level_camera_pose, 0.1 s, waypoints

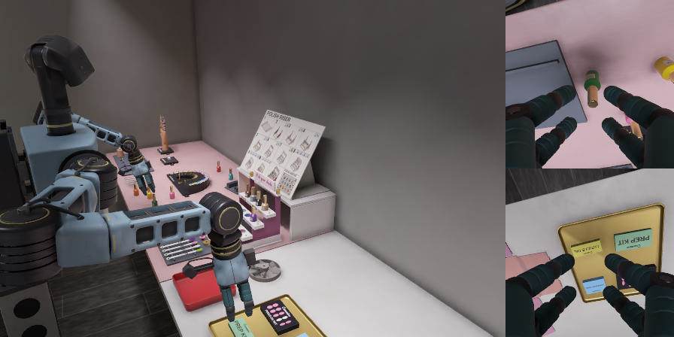R -38 518 604, 12 99 3, -26 0 97, 28, tips 19 -22 131, 19 22 131, -19 22 131, -19 -22 131. L -467 605 1449, 26 96 6, -25 0 97, 26, tips 18 21 131, 19 -21 131, -19 -21 131, -19 21 131. Base. Camera 1458, 0 33 94, 100 1 0
R490629401512599503474500597028t500500500i500500500m500500500r500500500 L383651612526596506475500597026t500500500i500500500m500500500r500500500 B500500500

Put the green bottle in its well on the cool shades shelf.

R491630401m500500501r500501500 L382652613525597506476500597025t500501500i500499500
